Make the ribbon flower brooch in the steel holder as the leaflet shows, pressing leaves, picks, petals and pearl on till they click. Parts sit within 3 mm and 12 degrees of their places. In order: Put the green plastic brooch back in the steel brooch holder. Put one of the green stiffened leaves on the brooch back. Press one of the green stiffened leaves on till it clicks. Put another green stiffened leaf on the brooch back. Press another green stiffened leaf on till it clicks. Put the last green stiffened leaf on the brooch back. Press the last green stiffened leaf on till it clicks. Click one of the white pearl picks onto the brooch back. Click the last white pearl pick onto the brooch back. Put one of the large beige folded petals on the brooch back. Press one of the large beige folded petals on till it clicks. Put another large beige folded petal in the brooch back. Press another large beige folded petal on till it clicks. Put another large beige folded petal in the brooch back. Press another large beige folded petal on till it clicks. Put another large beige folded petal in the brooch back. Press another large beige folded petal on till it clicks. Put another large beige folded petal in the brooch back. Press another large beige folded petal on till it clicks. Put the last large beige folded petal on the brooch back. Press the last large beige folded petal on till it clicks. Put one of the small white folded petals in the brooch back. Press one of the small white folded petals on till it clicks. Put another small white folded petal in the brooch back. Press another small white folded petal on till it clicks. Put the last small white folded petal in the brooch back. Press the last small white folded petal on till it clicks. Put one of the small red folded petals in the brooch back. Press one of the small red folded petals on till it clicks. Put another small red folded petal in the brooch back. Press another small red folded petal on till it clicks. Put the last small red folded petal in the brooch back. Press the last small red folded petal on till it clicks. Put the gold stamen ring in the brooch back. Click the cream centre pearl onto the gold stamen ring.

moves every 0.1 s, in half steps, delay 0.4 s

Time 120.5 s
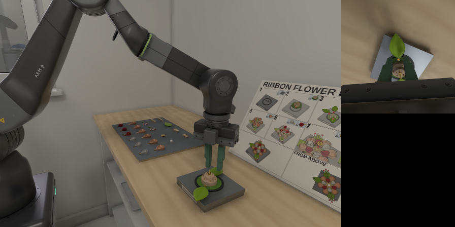C515 R532574375500600500583500444033e456462375

R461500630502566501500
R463498631502568501500
R463498631500568500500
R463500631500568500500
R461500630503568499500
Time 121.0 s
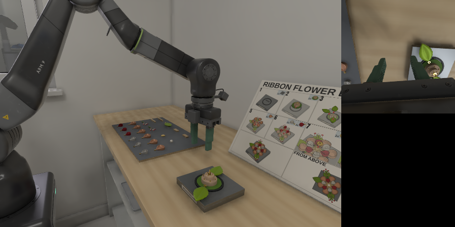C515 R525569399500600499555499416051e449459386

R464498629503568499500
R464498629502566501500
R463500631502566501500
R463500631500568500500
R464498629500568500500
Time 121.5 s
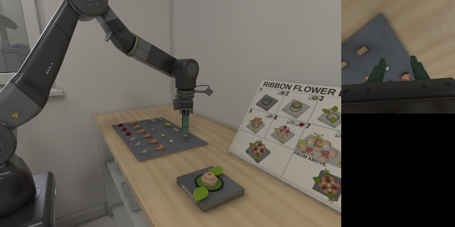C515 R514569435500600499494499400051e443461402

R464498629503566499500
R464502624503562499500
R469520602502550501500
R479538573502534501500
R490542538503518499500
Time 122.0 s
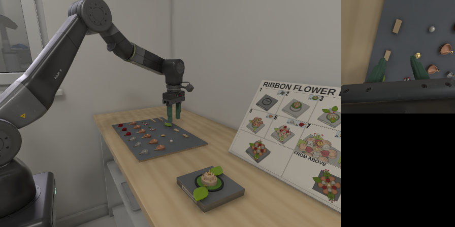C515 R504569471500600499436499423051e439470419

R496534511
R498518499
R499506497500500500500
hold
hold
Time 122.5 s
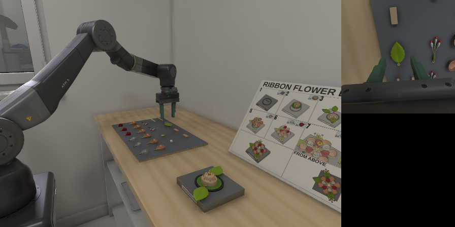C515 R498576495500600500411500454051e438482434

hold
hold
R500496496
R501496494
hold
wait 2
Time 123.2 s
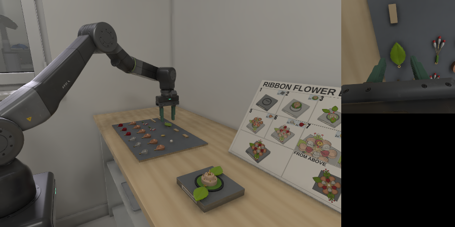C515 R497579496500600500411500455051e438483434

R499512497
R499524497
R499524497
R499514497
R499508497
hold
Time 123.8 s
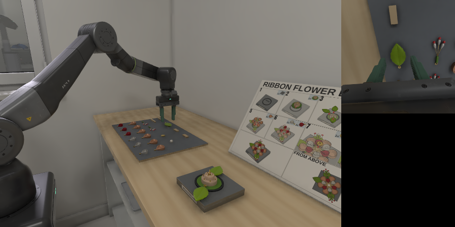C515 R498580495500600500411500455051e438483434

R499500497
R498498499500500500469
hold
R499498497
hold
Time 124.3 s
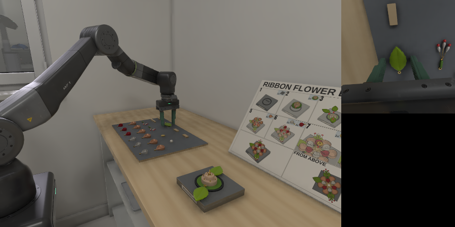C515 R498584495500600500411500455051e439485435

hold
R499492497
R498484499
R498474499
R499468497
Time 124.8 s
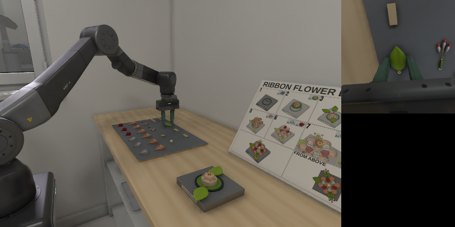C515 R498584495500600500411500455036e439485435

R499476497
hold
hold
hold
hold
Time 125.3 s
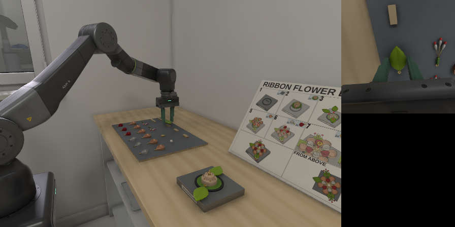C515 R498580495500600500411500455036e438483434

R504474477500480500500
R510450450500458500500
R516446415502432501500
R521464386500412500500
R525480371500402500500
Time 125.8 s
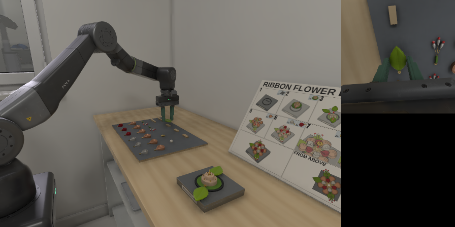C515 R498578495500600500412500453036e438483434

R525492367500400500500
R524498364498400499500
R524498364498400499500
R525498367498400499500
R525500367498400499500
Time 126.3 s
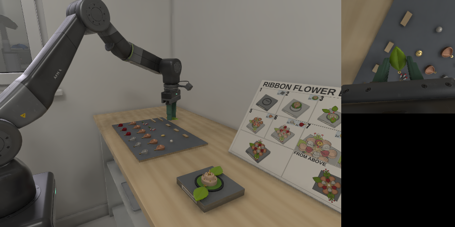C515 R503569468500600501467501406036e438468419

R525500367498400499500
R525498367500400500500
R525498367500398500500
R525498367498398499500
R525498367498400499500
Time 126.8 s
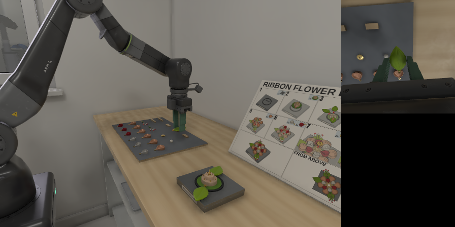C515 R510569431500600500557500418036e440459400

R525498371498402499500
R520500387498408499500
R515504409498422499500
R508522445498452499500
R503538479498480499500
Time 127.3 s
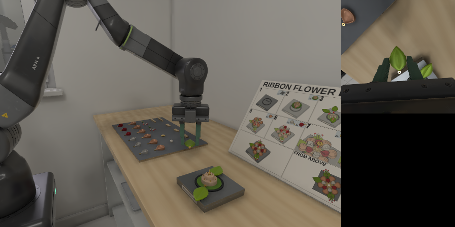C515 R517569399500600501599501489036e443455384

R502542497
R498536499501498498500
R497520501
hold
hold
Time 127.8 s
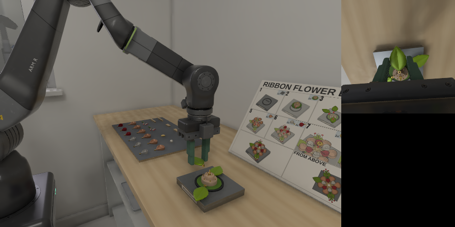C515 R521575379500600500589501545036e449457377

hold
hold
hold
R496498502
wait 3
R500502500
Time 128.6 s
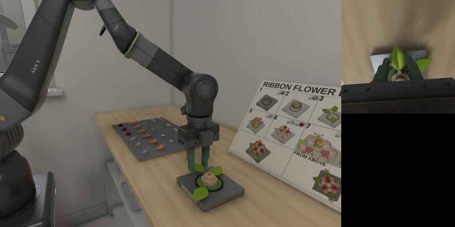C515 R521579379500600500589500545036e451459377

R500504500
R498504499
R497504501
R497504501
R497506501
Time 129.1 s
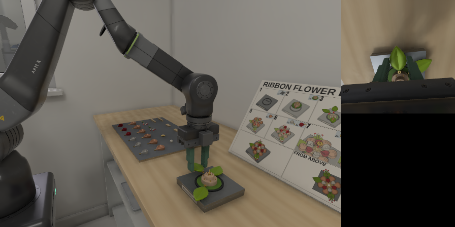C515 R521579379500600500589500545036e451459377

R498508499
R500506500
R500502500
hold
hold
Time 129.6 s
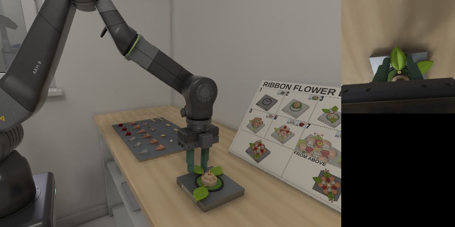C515 R521581379500600500589500545036e452459378

R497500501500500500510
R497500501500500500507
hold
hold
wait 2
R500490496
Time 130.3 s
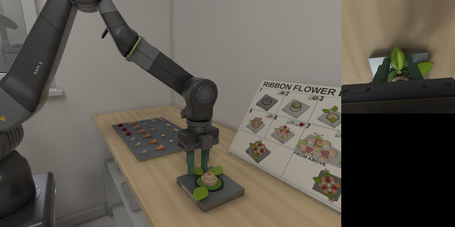C515 R521582379500600500589500545036e453460378

R502476492
R506474485500500500475
R509488475
R508500477
R504502489
hold
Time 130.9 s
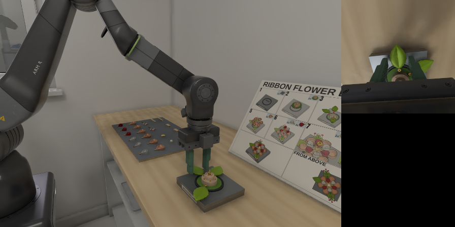C515 R521580378500600500589500545043e452459377

hold
R497498501500500500490
hold
hold
hold
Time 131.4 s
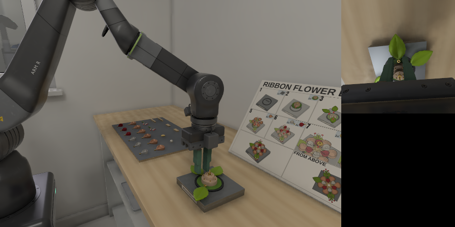C515 R523578375500600500589500545018e453459375

R500502500
R500512500
R498516499
R497512501
R497510501
R497514501
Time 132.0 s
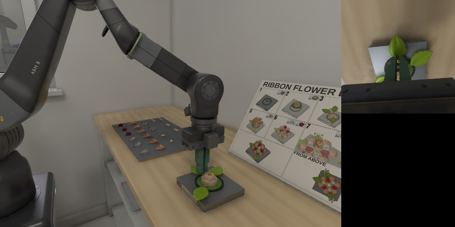C515 R523579375500600500589500545006e453460375

R497516501
hold
hold
R497488501500500500518
R497462501500502500500
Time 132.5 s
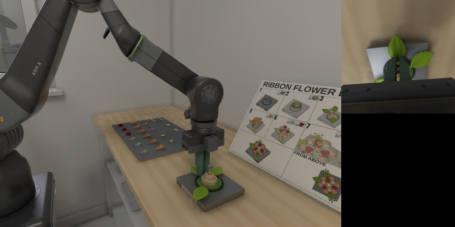C515 R523581375500600500589500545006e454460376

R494442506500506500500
R490440517500516500500
R476462551500542500500
R464486583500568500500
R453496607500586500500
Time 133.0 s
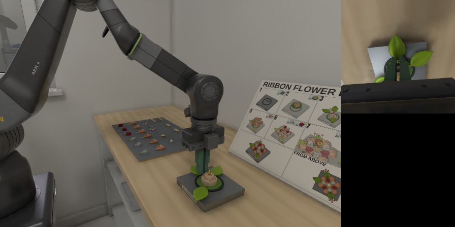C515 R523578375500600500590500545006e452459375

R447498617502594501500
R444500622502596501500
R446498623500596500500
R446498623500596500500
R446498623502596501500
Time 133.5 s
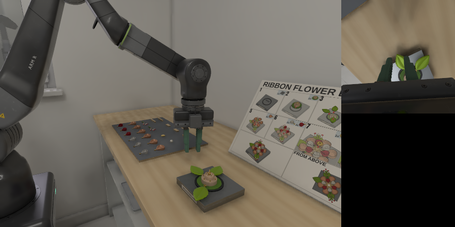C515 R516569391500600499600500499024e443454381

R446500623502596501500
R447500622502596501500
R449498623503596499500
R446500623502596501500
R446500623502596501500
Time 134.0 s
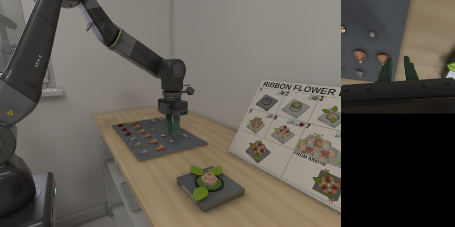C515 R502569425500600499561499421024e435454395

R449500623500596500500
R449498623500596500500
R449504618503594499500
R457520595503580499500
R470538568502562501500
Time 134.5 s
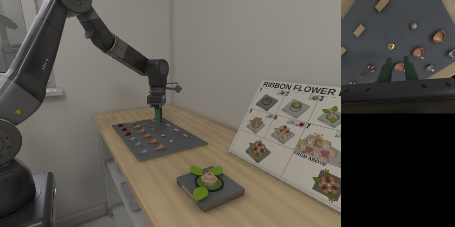C515 R487569459500600500475500403024e428458410

R486542536502536501500
R494536510
R498518499
hold
hold
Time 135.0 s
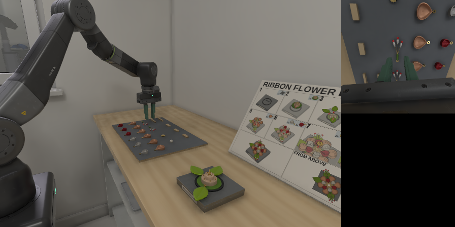C515 R475574487500600499414500448024e424467426

hold
hold
R500498496
hold
R500498496
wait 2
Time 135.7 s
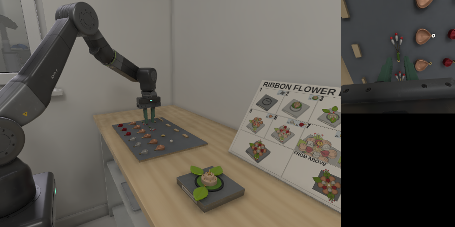C515 R475579488500600500412500453024e425469428

hold
R501516498500506500500
R502532497500510500500
R502530497
R499516497
R499508497
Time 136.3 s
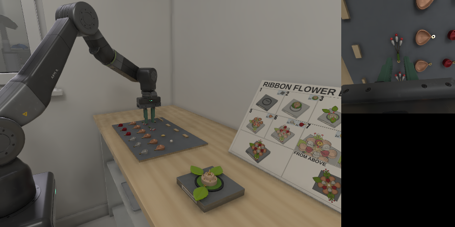C515 R475579488500600500412500453024e425469428

hold
hold
R498498499500500500476
hold
hold
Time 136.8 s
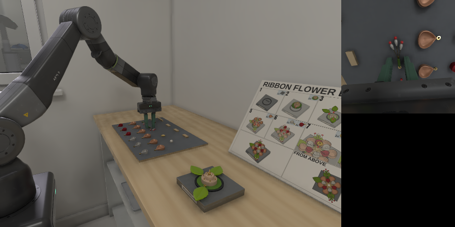C515 R475585488500600500410500457024e427472430

hold
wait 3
R499492497
R499484497
R499474497
R499470497
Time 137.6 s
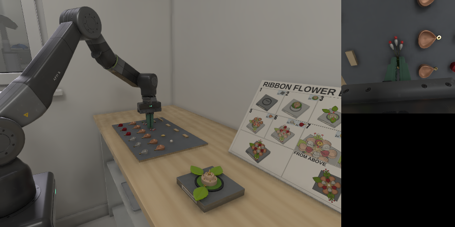C515 R475585488500600500410500457005e427472431

R499478497
hold
hold
hold
R506474481500504500500
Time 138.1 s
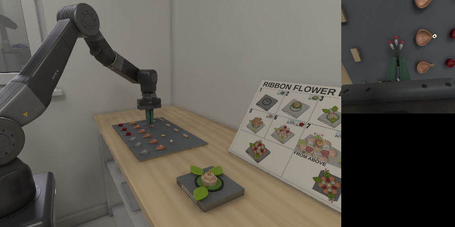C515 R475580488500600500410500457005e426470429

R515452458501506498500
R525444424503510499500
R532452399500514500500
R538470384499518502500
R540490380499522502500
R541498379498528499500
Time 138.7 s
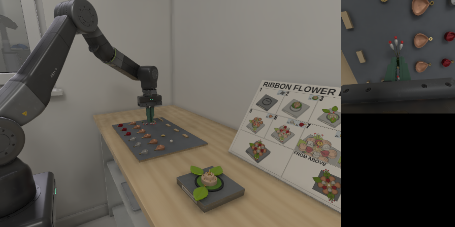C515 R477575484500600500409500459005e425466424

R541498379498532499500
R541498379498532499500
R541500379498532499500
R540500380500534500500
R539498379500534500500
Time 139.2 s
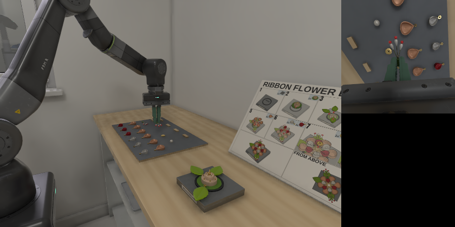C515 R487569454500600500403500477005e428456407

R540498380498532499500
R540498380498532499500
R540500380498534499500
R540500380498532499500
R540498380498530499500
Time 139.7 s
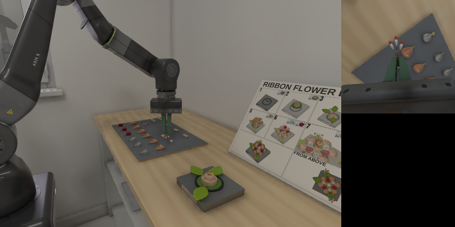C515 R499569421499600501400499508005e432452392

R540498380498530499500
R540498380500526500500
R541498383500520500500
R535500398498514499500
R527504421498510499500
